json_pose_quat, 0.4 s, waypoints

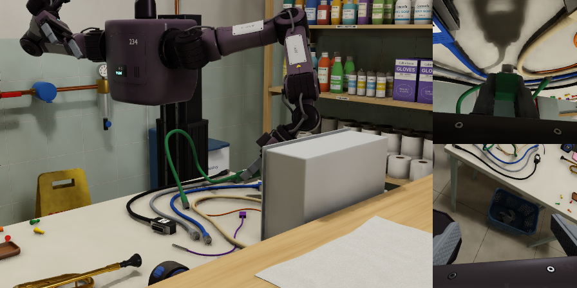R 299 -88 368, 8 76 -65, 88 25 40, 110. L 215 536 60, 44 -56 -70, 85 51 12, 19. Camera 1239 1286 428, -75 -62 -22, -64 77 0
{"right": {"position": [0.299, -0.088, 0.368], "rotation": [0.184, -0.485, -0.768, -0.377], "gripper": 0.110}, "left": {"position": [0.215, 0.536, 0.060], "rotation": [0.359, 0.474, 0.792, -0.137], "gripper": 0.019}}

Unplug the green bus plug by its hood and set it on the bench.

{"right": {"position": [0.299, -0.089, 0.368], "rotation": [0.184, -0.485, -0.767, -0.377]}, "left": {"position": [0.210, 0.533, 0.029], "rotation": [0.370, 0.464, 0.794, -0.135], "gripper": 0.000}}
